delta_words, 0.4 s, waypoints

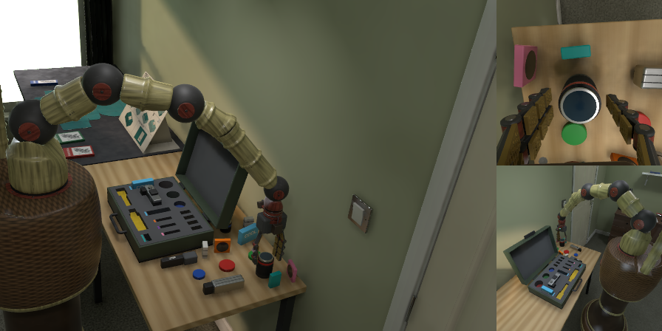R 179 1131 1415, 0 100 0, -88 1 -47, 76. Base. Camera 1209, 5 48 87, 99 -10 0

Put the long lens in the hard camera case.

R left 1 down 2 tipaway 0 close 26 B500500500
